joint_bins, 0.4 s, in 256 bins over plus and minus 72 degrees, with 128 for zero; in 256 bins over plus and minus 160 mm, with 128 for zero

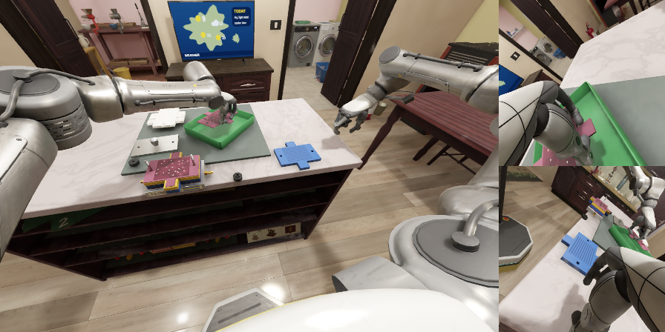R joints 62 92 -64 78 137 -83 -85, 541 -570 76, 0 0 -100, 14 99 0, 28, tips 15 20 122, 17 82 123, 7 47 80, -11 43 71. L joints 100 21 -92 71 84 -40 23, 768 -146 86, 12 4 -99, -60 80 -5, 9, tips 17 -33 123, 18 -70 124, 7 -48 68, -11 -47 61. Torso joints 626. Base. Head -19 46. Camera 132 -29 466, 66 -22 -72, -32 -95 0

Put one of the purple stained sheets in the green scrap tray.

134 130 132 129 127 121 136 70 128 128 128 128 128 128 128 128 128 128 128 128 123 126 126 128 121 132 131 0 128 128 128 128 128 128 128 128 128 128 128 128 128 128 128 128 128 128
